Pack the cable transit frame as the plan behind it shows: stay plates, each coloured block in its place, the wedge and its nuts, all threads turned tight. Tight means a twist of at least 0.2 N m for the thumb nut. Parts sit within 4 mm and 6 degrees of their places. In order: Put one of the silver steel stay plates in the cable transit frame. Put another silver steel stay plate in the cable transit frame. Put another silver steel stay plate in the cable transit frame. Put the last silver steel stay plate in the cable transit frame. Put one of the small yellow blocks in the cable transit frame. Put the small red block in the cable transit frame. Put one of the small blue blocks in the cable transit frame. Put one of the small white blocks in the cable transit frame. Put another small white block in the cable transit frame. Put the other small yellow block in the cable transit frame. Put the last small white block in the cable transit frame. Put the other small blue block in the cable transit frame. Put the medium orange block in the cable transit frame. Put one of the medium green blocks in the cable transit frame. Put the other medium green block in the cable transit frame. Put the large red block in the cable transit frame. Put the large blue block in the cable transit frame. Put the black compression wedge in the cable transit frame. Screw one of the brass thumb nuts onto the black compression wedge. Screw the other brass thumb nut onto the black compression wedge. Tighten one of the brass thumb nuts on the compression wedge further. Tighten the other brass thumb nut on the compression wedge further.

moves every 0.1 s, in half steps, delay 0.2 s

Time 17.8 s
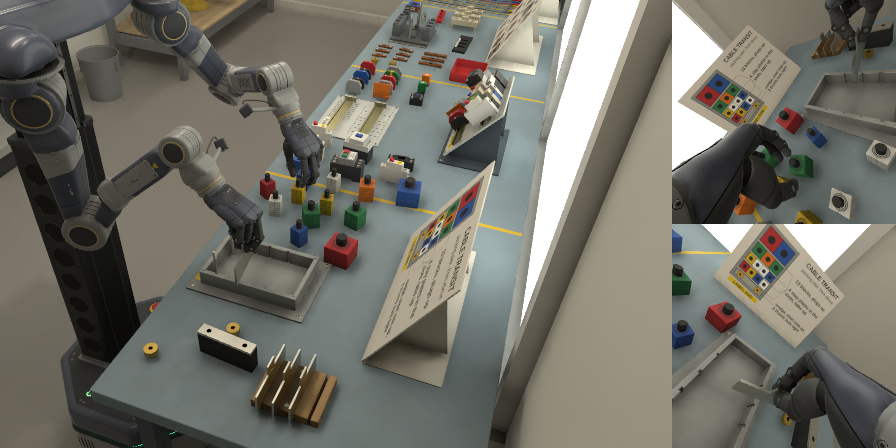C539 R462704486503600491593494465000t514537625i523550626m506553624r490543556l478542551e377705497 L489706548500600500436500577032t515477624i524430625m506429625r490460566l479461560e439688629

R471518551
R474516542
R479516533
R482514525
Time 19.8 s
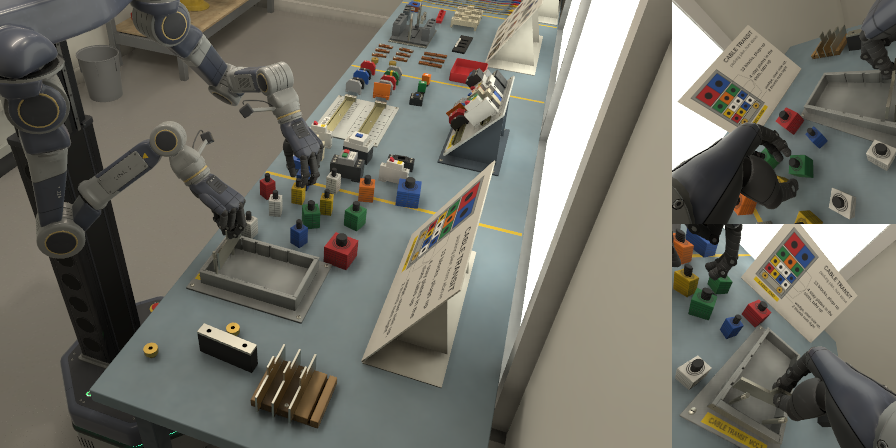C539 R453711502502600491593495464000t515537625i523551626m506553624r490543556l478542551e367705492 L489706548500600500436500577032t515477624i524430625m506429625r490460566l479461560e439688629

R496498499502508501500
R496498499502508501500
R498498499502506501500
R498498499502506501500
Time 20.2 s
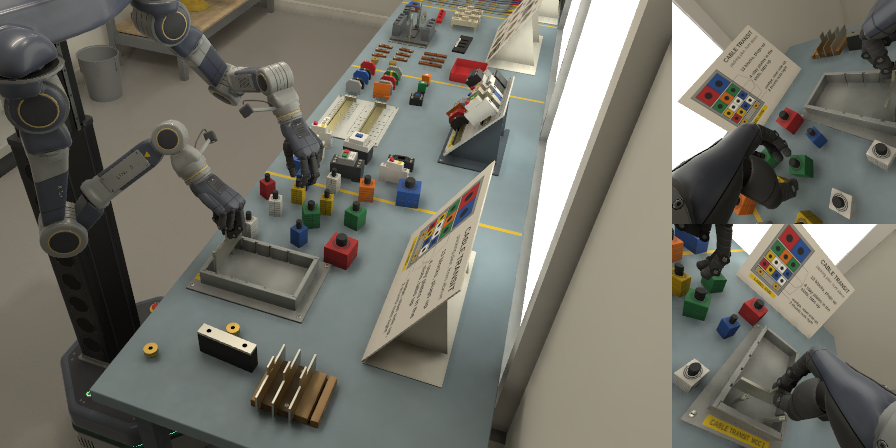C539 R453711502501600492591496459000t515537625i523551626m506553624r490543556l478542551e368705492 L489706548500600500436500577032t515477624i524430625m506429625r490460566l479461560e439688629

R496498499500508500500
hold
hold
hold
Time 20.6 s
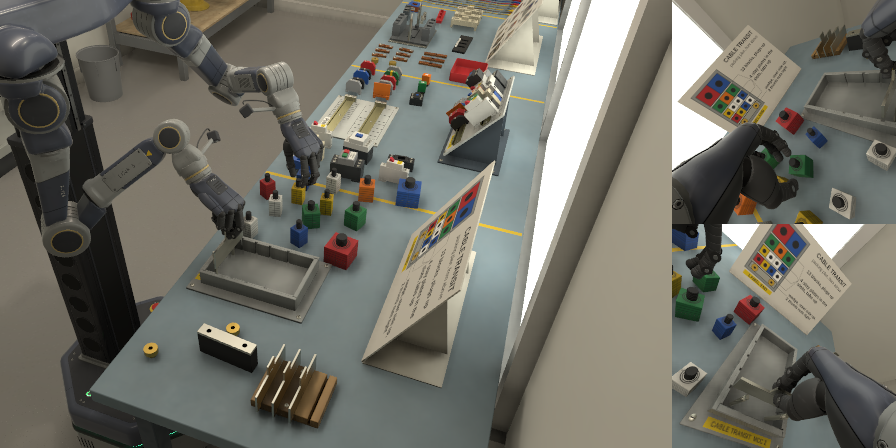C539 R453711502500600493589497455000t515537625i523551626m506553624r490543556l478542551e369705493 L489706548500600500436500577032t515477624i524430625m506429625r490460566l479461560e439688629

R498502499
R497504501
R497508501
R497510501500498500500
R497510501
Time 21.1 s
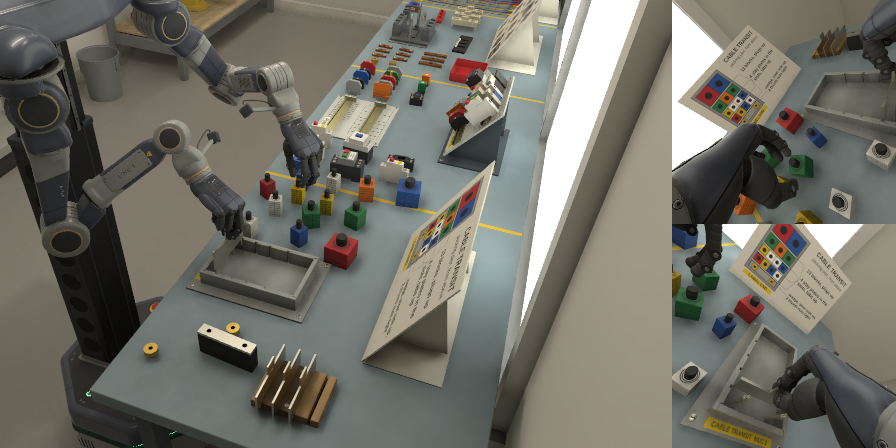C539 R453712502500600493589497455000t515537625i523551626m506553624r490543556l478542551e368705492 L489706548500600500436500577032t515477624i524430625m506429625r490460566l479461560e439688629

R499508502
R499510502503500499500
R498512499
R495514496503500499500
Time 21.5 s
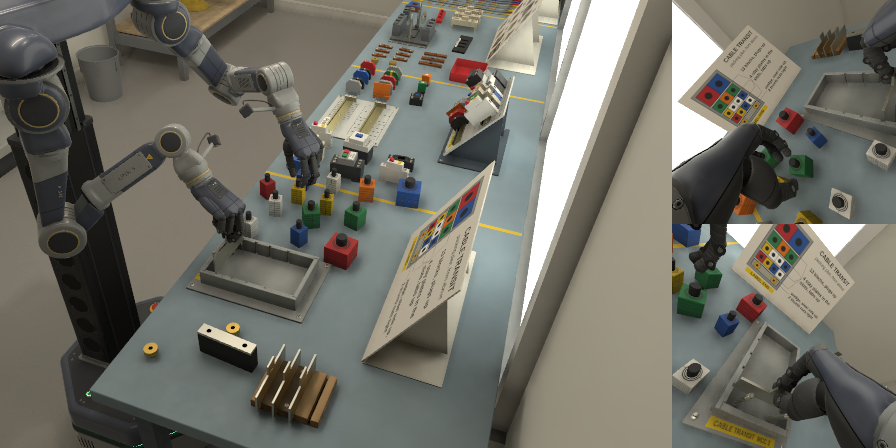C539 R453714502500600493589497456000t515537625i523551626m506553624r490543556l478542551e367705492 L489706548500600500436500577032t515477624i524430625m506429625r490460566l479461560e439688629

R496518494505500498500
R496520494507500498500
R496520494507500498500
R498518495
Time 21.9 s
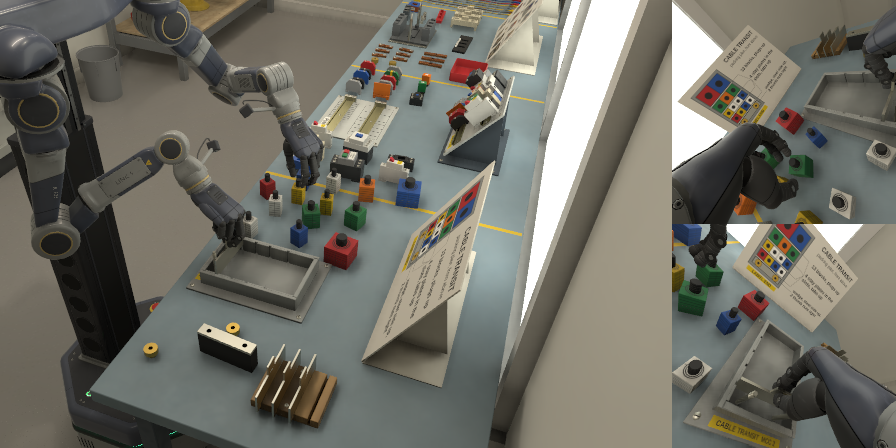C539 R452719502501600496589497455000t515537625i523551626m506553624r490543556l478542551e363704490 L489706548500600500436500577032t515477624i524430625m506429625r490460566l479461560e439688629

R499512497503502499500
R498504499
hold
Rt502512496i500498499m500495497
